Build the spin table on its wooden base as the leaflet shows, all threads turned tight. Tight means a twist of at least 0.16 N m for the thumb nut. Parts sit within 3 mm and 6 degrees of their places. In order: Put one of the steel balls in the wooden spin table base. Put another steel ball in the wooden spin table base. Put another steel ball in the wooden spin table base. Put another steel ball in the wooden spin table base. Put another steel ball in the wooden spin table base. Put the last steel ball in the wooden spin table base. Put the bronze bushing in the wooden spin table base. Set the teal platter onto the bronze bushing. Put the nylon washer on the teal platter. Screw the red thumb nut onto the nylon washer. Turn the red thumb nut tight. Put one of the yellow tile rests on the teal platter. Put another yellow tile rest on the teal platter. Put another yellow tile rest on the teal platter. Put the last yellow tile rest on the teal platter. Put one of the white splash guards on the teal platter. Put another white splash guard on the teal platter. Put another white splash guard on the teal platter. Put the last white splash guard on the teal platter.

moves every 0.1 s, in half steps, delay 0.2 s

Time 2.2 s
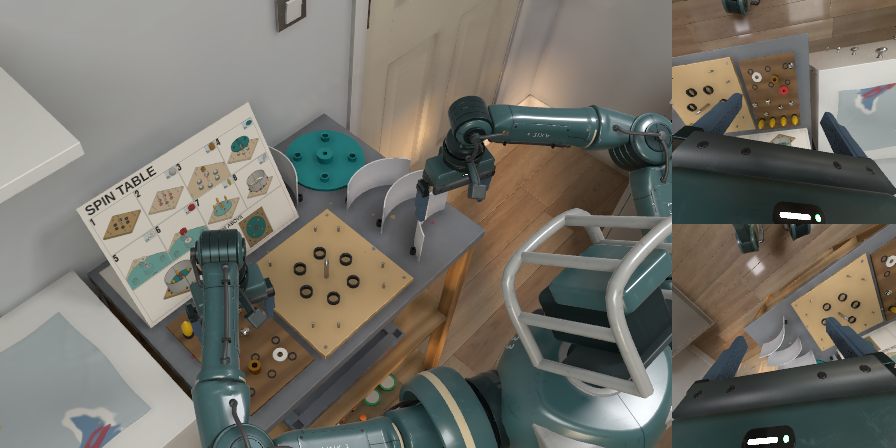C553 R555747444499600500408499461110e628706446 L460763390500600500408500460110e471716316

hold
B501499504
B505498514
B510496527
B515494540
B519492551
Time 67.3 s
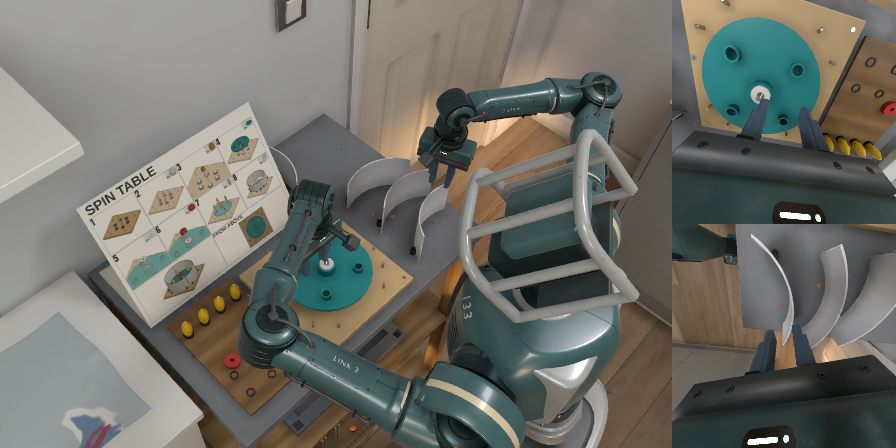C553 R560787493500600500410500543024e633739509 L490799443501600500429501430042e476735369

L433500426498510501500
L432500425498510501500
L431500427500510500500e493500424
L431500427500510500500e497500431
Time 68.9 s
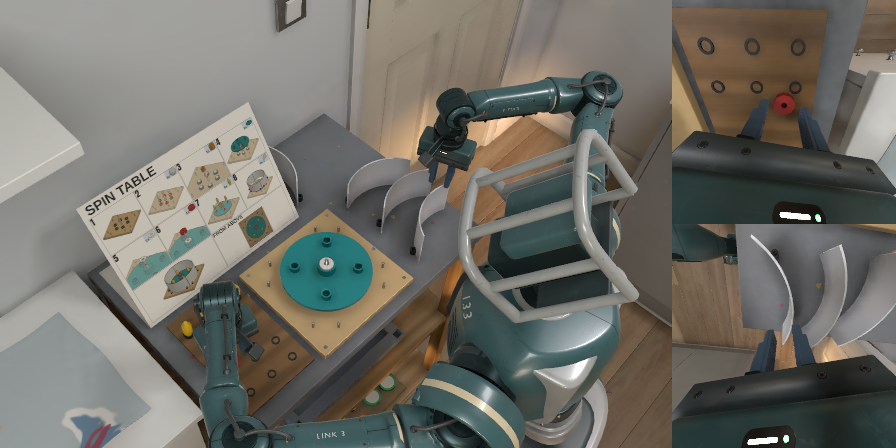C553 R560787493499600500410500543024e633738508 L452816400500600500416500446042e469744329

L500522500
L500524500
L502518499499500498460
L502510499500500500460
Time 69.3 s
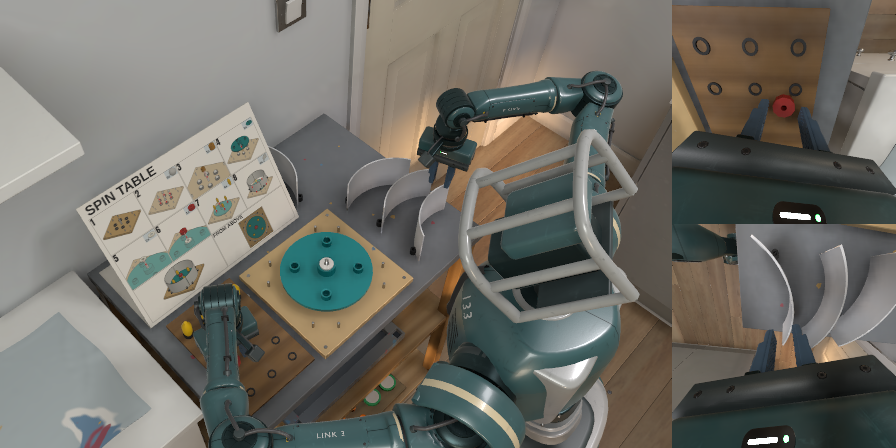C553 R560787493500600500410500543024e633738508 L452819400500600500416500446042e469745329

L500504500500500500461
hold
L500498500
L501480502
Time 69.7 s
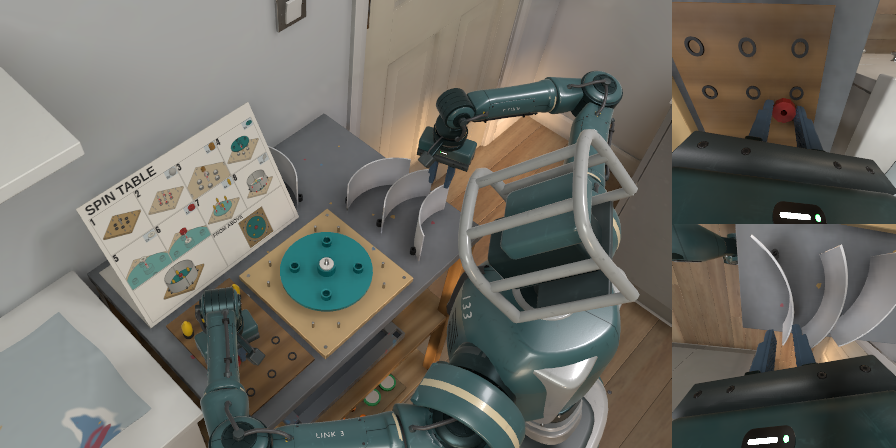C553 R560787493500600500410500543024e633738508 L453821400500600500416500446030e469746330

L503456505500496500500
L514434515500486500500
L526428526500476500500
L539446544500464500500e499470536
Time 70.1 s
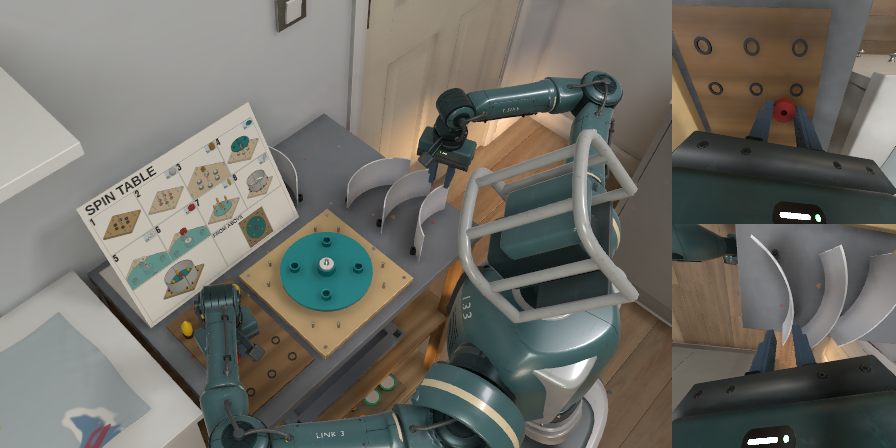C553 R560787493500600500410500543024e633738508 L453817401501600500417501445030e469745329

L548470555500456500500e499476548
L553486559500452500500
L555492558500450500500
L555494558500448500500
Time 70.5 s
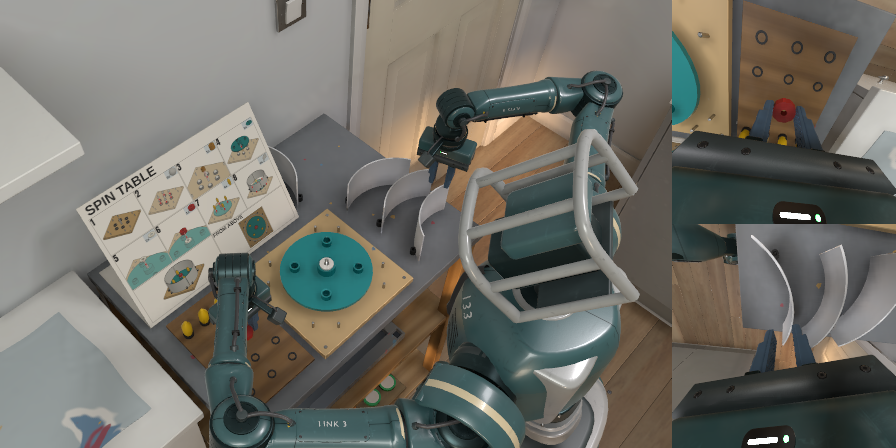C553 R560787493500600500410500543024e633738508 L461805410500600500434500425030e469738336

L553494559500448500500
L553494559500450500500
L553494559502450499500e512490561
L552494557502450499500e515486559
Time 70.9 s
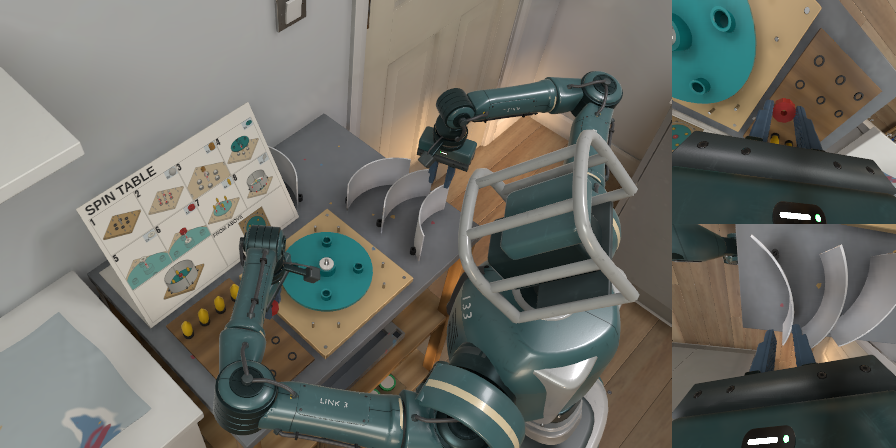C553 R560787493500600500410500543024e633738509 L473803423500600500467500406030e470737349

L552494557500450500500
L553494559500450500500
L553494559501450502500
L550496554501452502500
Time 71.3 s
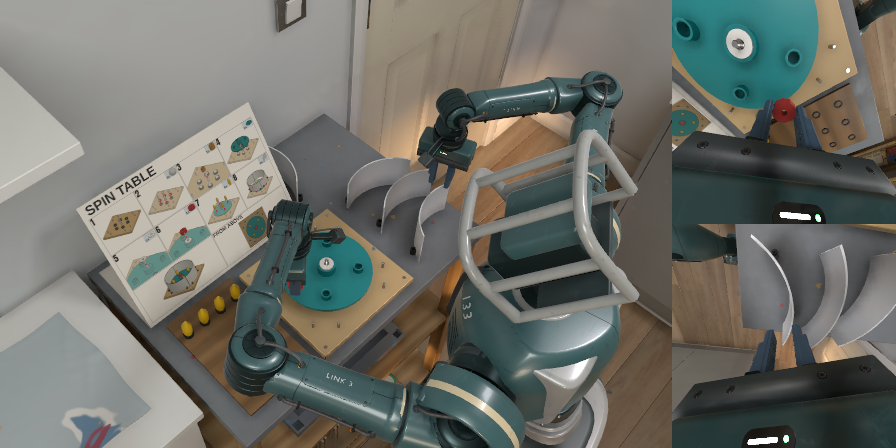C553 R560787493500600500410500543024e633738509 L484802436501600500505500400030e473735363

L547496549502456499500
L535502537502468499500
L522506524500480500500
L509504511500490500500
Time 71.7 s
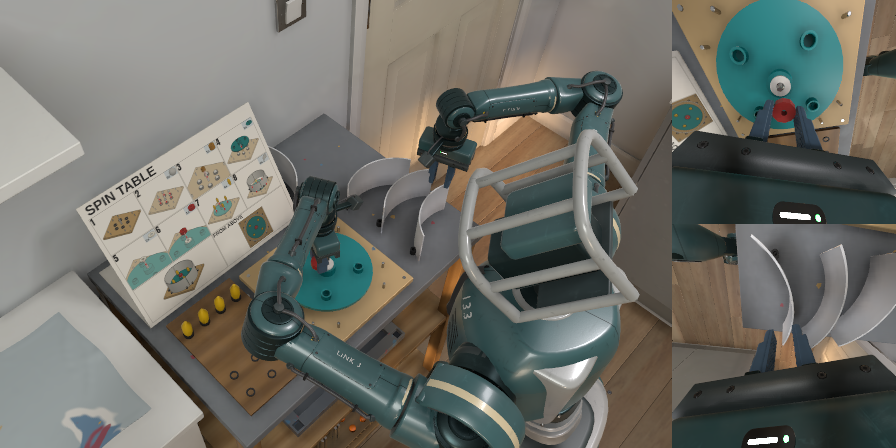C553 R560787493500600500410500543024e633738509 L496801448501600500540500408030e479735376

L502502503e503496505
Le502490499
hold
hold
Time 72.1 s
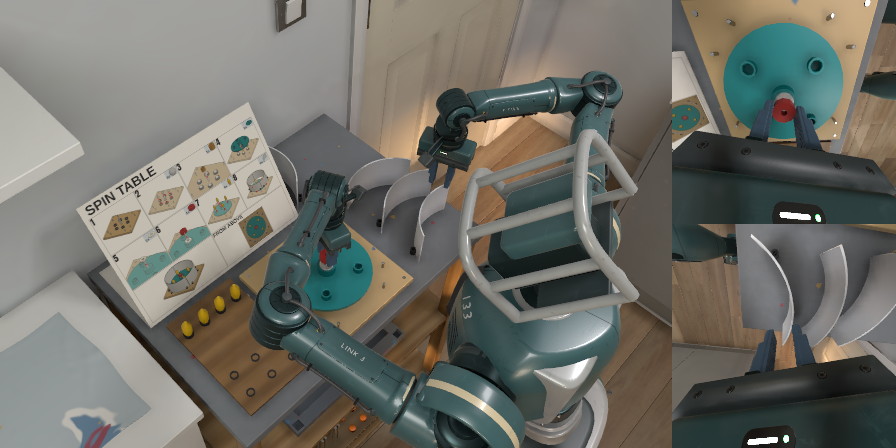C553 R560787493500600500410500543024e633738508 L499802452501600500549500413030e481735379

L500504500
L500510500500496500500
L500510500500472500500
L500508500500448500500
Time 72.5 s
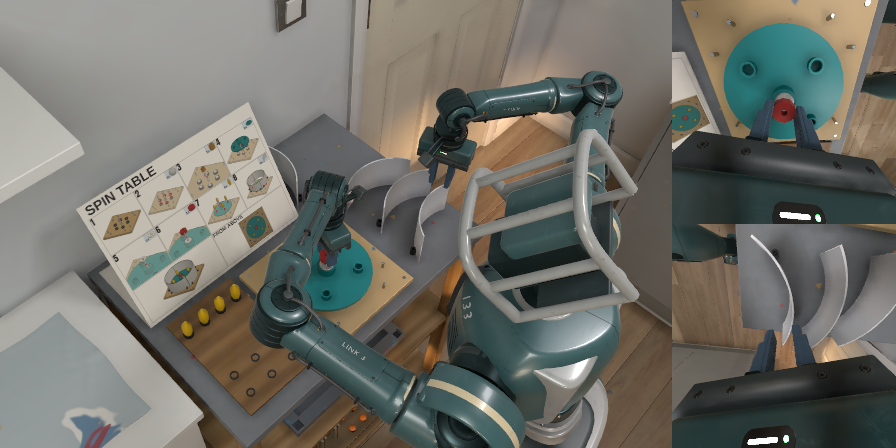C553 R560787493500600500410500543024e633738509 L499802452501600500549500413030e481734380

L500506500500446500500
L500504500500456500500
L500502500500476500500
L500502500500492500500
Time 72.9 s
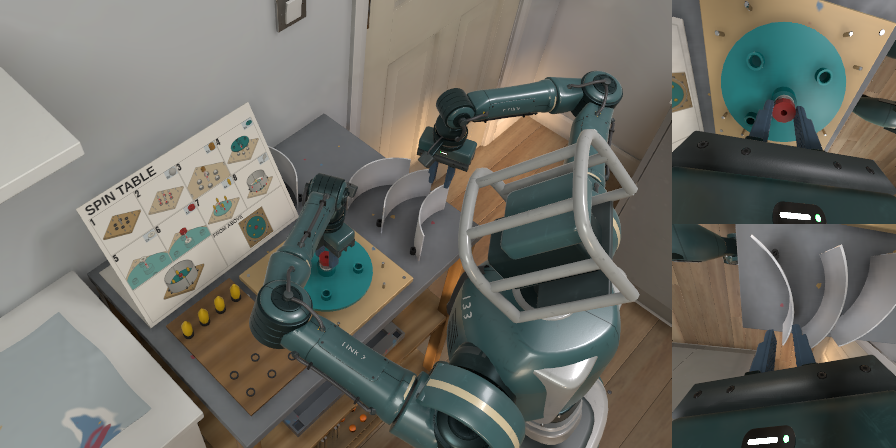C553 R560787493500600500410500543024e633738508 L499804452501600500573500432030e481735380

L500504500
L500506500
hold
hold
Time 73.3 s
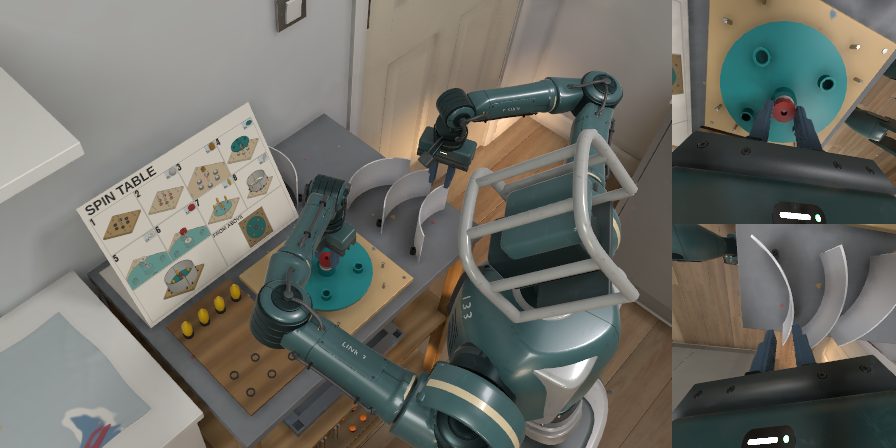C553 R560787493500600500410500543024e633738508 L499804452501600500580499440030e481735380

L500502500500548500500
L500500500500596500500e499508503
L500500500500612500500
L500500500500614500500
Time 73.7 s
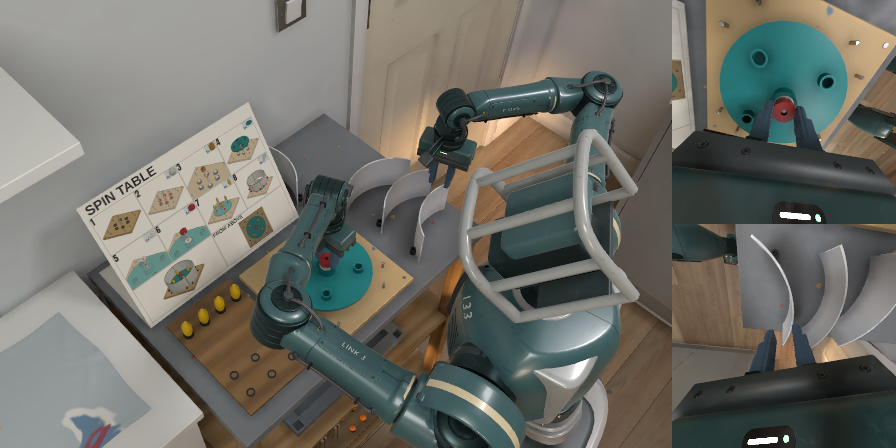C553 R560787493500600500410500543024e633738508 L499805452501600500571500429030e481736380

L500500500500614500500e498508501
L500500500500614500500
L500500500500612500500
L500500500500614500500e499506498
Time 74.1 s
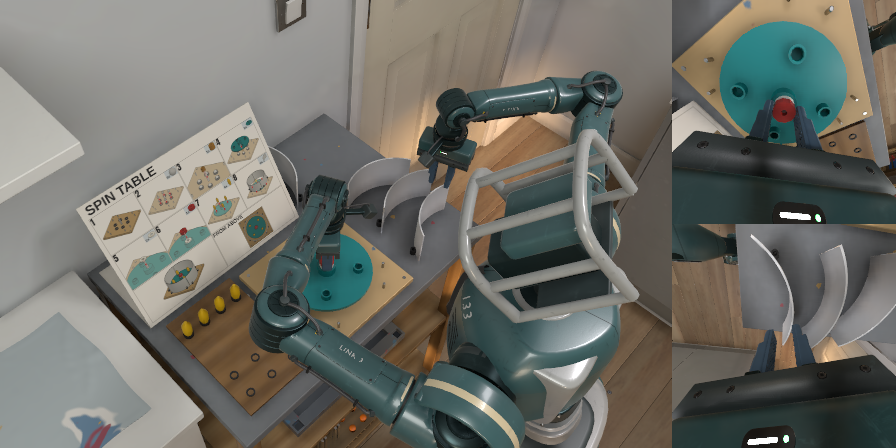C553 R560787493500600500410500543024e633738509 L499805452501600500492500400030e480738379

L500500500500614500500
L500500500500612500500
L500500500500614500500e498504497
L500500500500614500500
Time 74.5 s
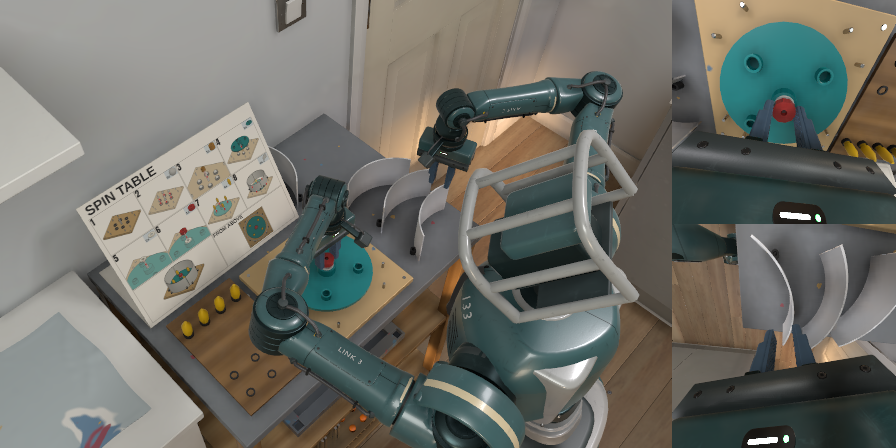C553 R560787493500600500410500543024e633738508 L499805451500600500419501441030e480740379

L500500500500612500500
L500500500500612500500e499504498
L500500500500614500500
L500500500500614500500
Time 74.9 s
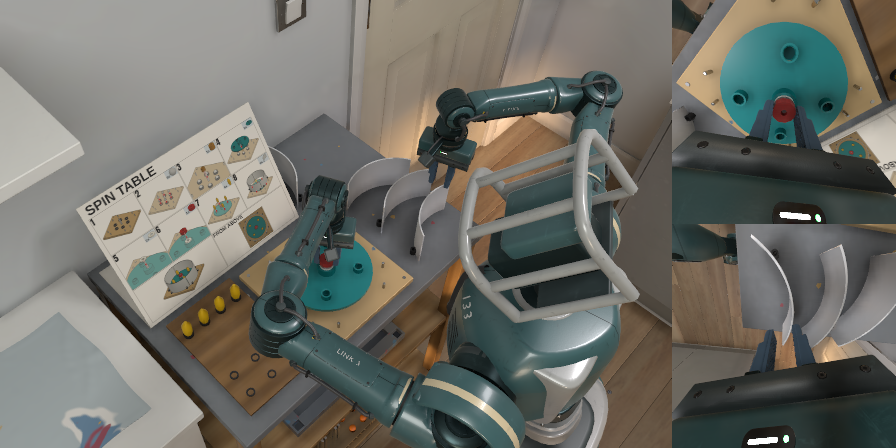C553 R560787493500600500410500543024e633738508 L499805451501600500403500523030e480741379

L500500500500614500500e500502500
L500500500500614500500
L500500500500612500500
L500500500500612500500e500502500
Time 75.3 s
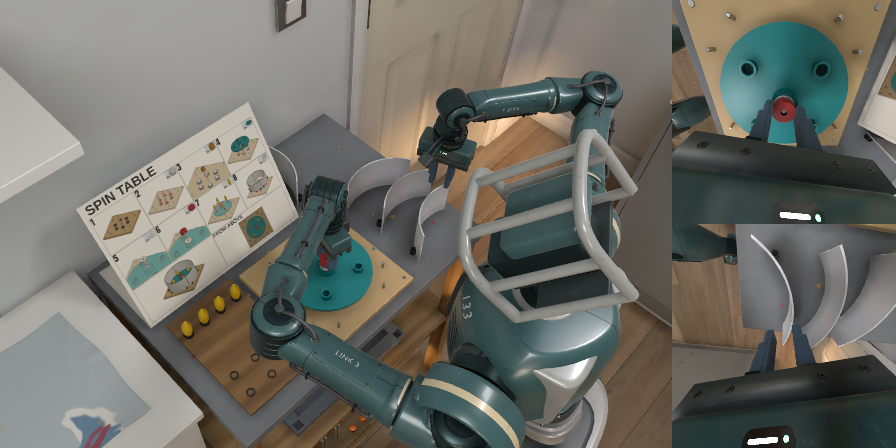C553 R560787493500600500410500543024e633738508 L499805452501600501455500590030e480742379

L500500500500614500500
L500500500500614500500
L500500500500614500500e500502500
L500500500500614500500
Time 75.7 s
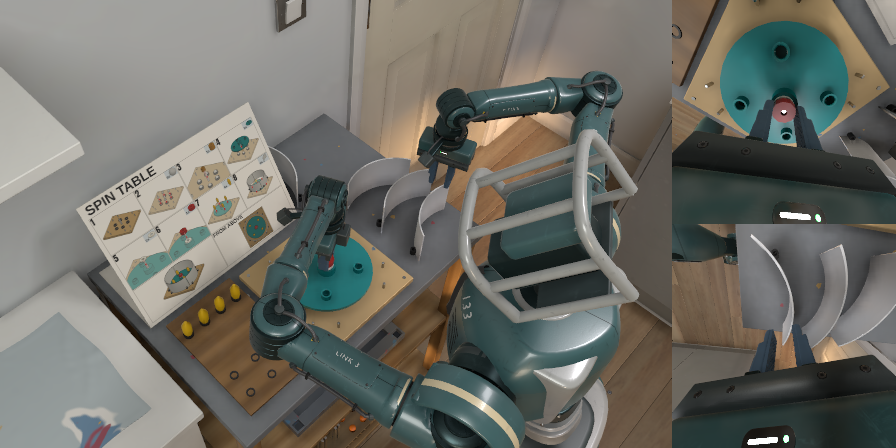C553 R560787493500600500410500543024e633738508 L499805452501600500539499592030e480743379

L500500500500614500500
L500500500500604500500
L500500500500564500500e500500500
L500500500500524500500
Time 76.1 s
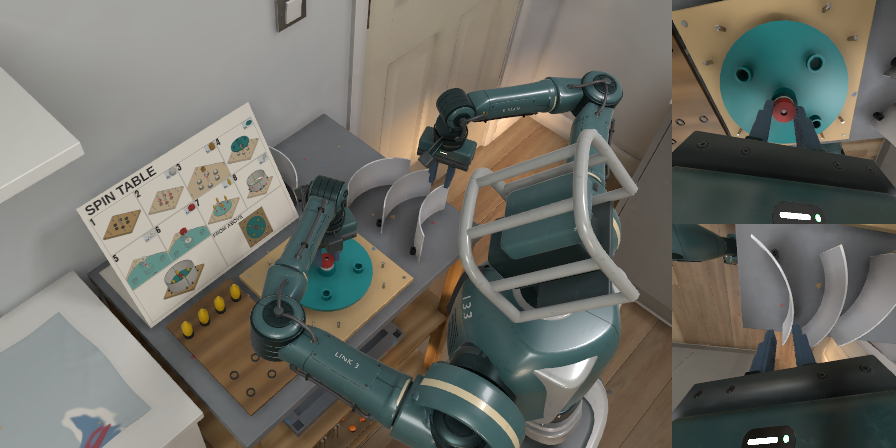C553 R560787493500600500410500543024e633738508 L499805452501600500596499530030e479745379

hold
hold
L500500500500500500510
hold
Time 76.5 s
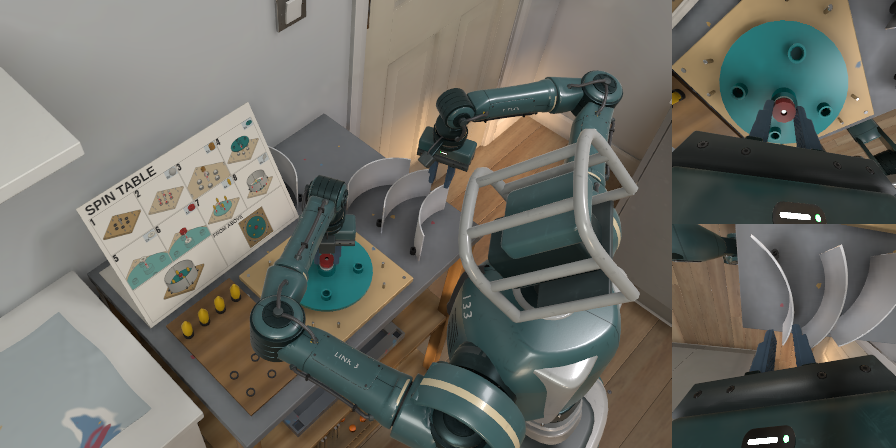C553 R560787493500600500410500543024e633738509 L499805452501600500600499501030e479745379

hold
hold
L500500500500492500500
L500500500500454500500
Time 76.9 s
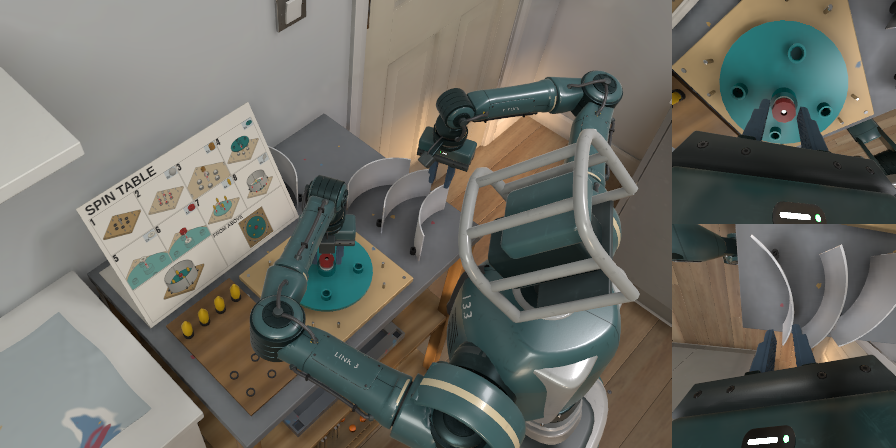C553 R560787493500600500410500543024e633738508 L499805452501600500600499501040e479745379

L500500500500412500500e501494502
L499500498500394500500
L500500500500392500500
L500500500500390500500e501494502
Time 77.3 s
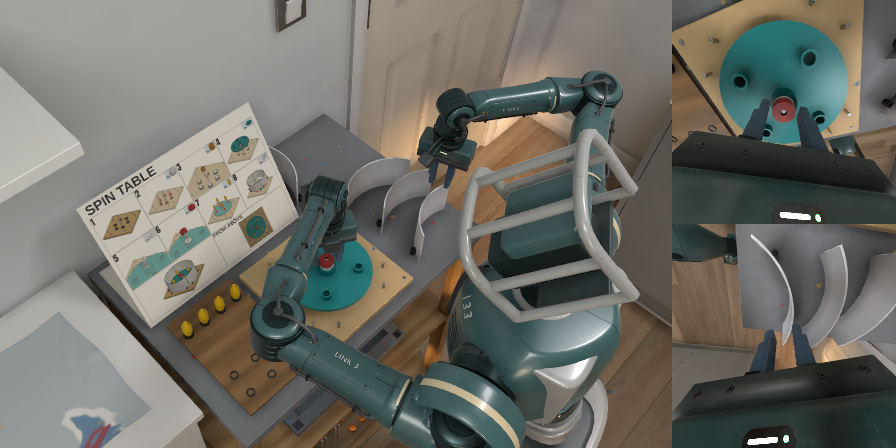C553 R560787493500600500410500543024e633738508 L499805452501600500594499535040e479744379

L500500500500390500500
L500498500500390500500
L500500500500390500500e501494502
L500500500500390500500
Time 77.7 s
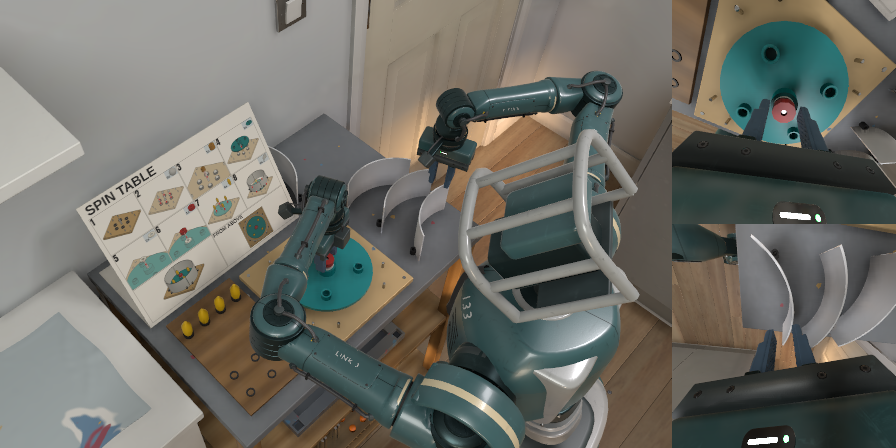C553 R560787493500600500410500543024e633738508 L499805452501600501536499593040e479743379

L500500500500390500500
L500502500500390500500e502492503
L500500500500392500500
L500498500500392500500
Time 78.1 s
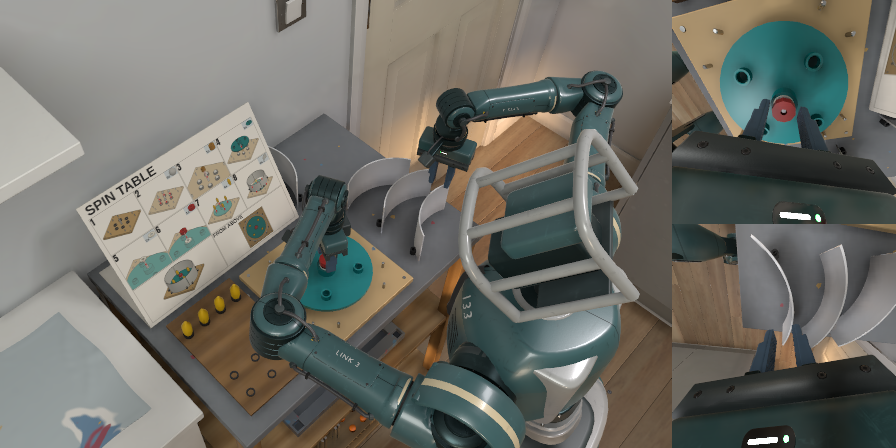C553 R560787493500600500410500543024e633738509 L499805452501600501455500589040e480743379

L500500500499390498500
L500500500500390500500e502494503
L502500499500390500500
L500500500500392500500e502492503
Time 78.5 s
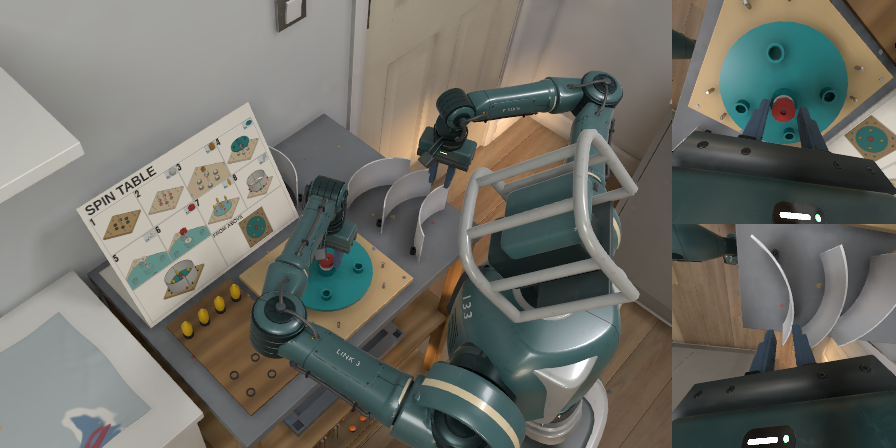C553 R560787493500600500410500543024e633738508 L498805452501600500404501527040e480742379

L500500500500392500500
L500500500500390500500
L500500500500390500500e502488499
L500500500500390500500
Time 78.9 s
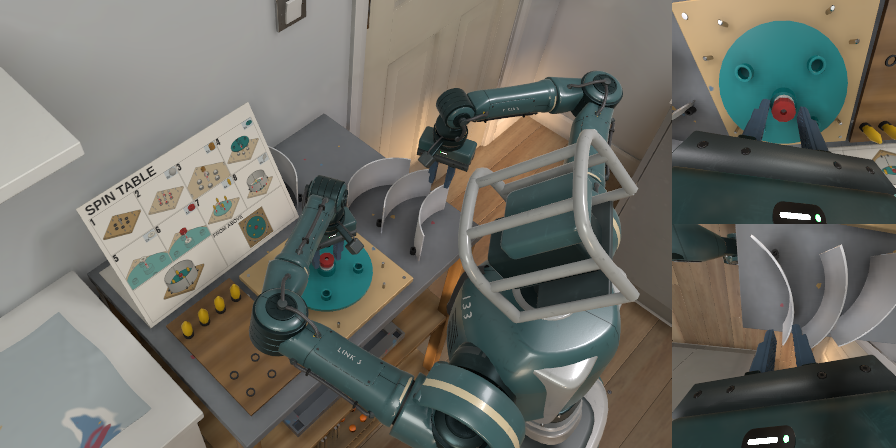C553 R560787493500600500410500543024e633738508 L499805452500600500415500447040e480740379

L501500502500390500500
L500500500500392500500e502494503
L500500500500398500500
L500500500500438500500
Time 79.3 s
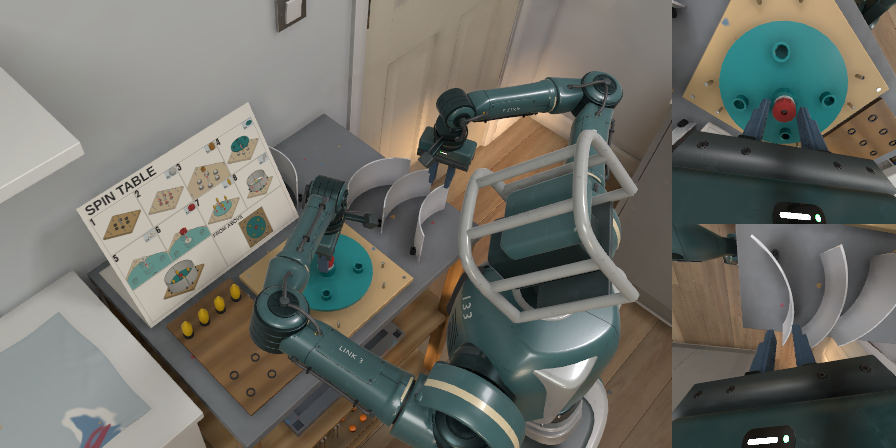C553 R560787493500600500410500543024e633738508 L499805452501600500484500401040e480738380

L500500500500478500500
hold
hold
L500500500500502500461
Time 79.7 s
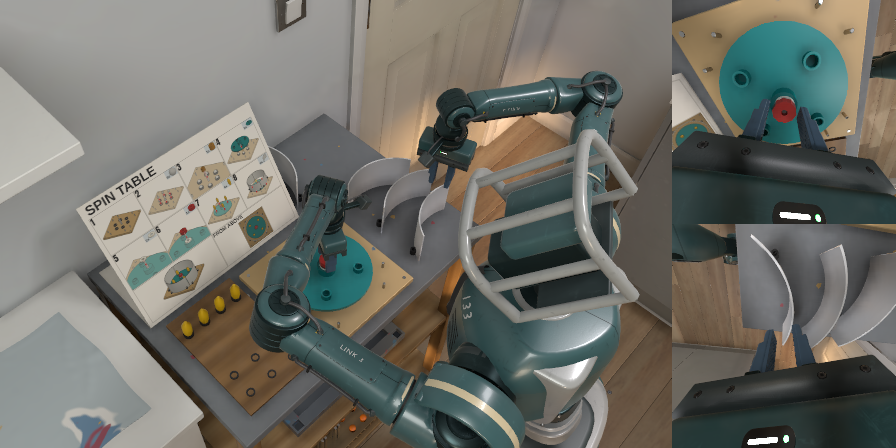C553 R560787493500600500410500543024e633738508 L499805452501600500532500405040e481738380

hold
hold
hold
L500500500500508500500
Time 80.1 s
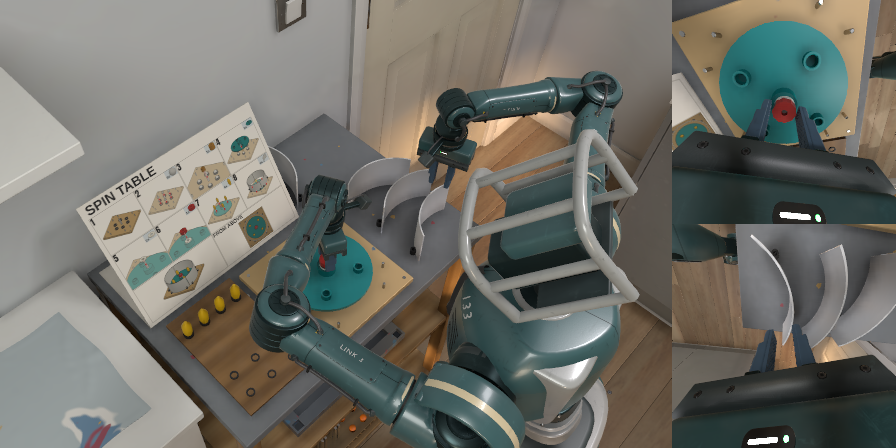C553 R560787493500600500410500543024e633738508 L499805452501600500532500405031e481738380

L500500500500546500500e500500500
L500500500500588500500
L500500500500606500500e498506497
L500500500502608499500
